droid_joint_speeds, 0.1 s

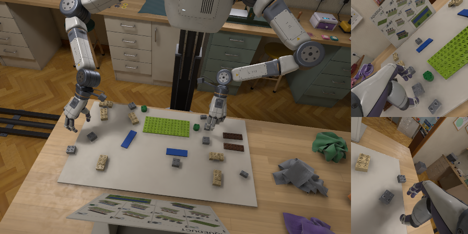R joints 24 64 -54 94 21 -54 82, 508 -451 60, 0 -1 -100, 84 -55 0, 56, tips 15 11 124, 24 82 126, 6 82 125, -10 40 66, -21 39 59. L joints 64 42 -119 119 5 -68 105, 403 134 63, 0 0 -100, -100 9 0, 56, tips 15 -11 124, 24 -82 126, 6 -82 125, -10 -40 66, -21 -39 59. Torso joints 856. Base. Camera 1040 -44 851, -63 1 -78, -9 99 9

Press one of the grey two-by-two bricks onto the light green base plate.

[0.00, 0.00, 0.00, 0.01, 0.00, -0.01, 0.00, 0.41, 0.000, 0.000, 0.000, 0.000, 0.000, 0.000, 0.000, 0.000, 0.000, 0.000, 0.000, 0.000, 0.000, 0.000, 0.000, 0.00, 0.01, 0.00, -0.01, -0.01, 0.02, 0.00, 0.42, 0.000, 0.000, 0.000, 0.000, 0.000, 0.000, 0.000, 0.000, 0.000, 0.000, 0.000, 0.000, 0.000, 0.000, 0.000, -0.001, 0.000, 0.000, 0.00]
